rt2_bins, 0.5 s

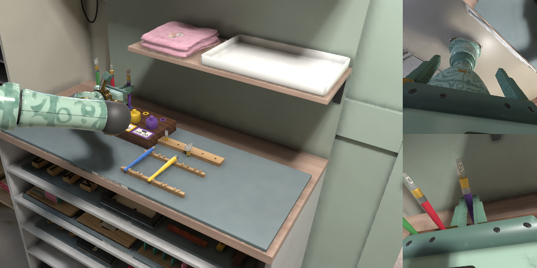R 647 -408 992, 91 -42 -9, -42 -91 -1, 13. L 349 -1 1213, 0 0 -100, 0 -100 0, 110. Base. Camera -634 -789 1609, 85 7 -52, 11 -99 5

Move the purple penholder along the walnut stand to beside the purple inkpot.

0 124 123 160 128 128 128 255 128 128 128 128 128 128 0 128 128 128
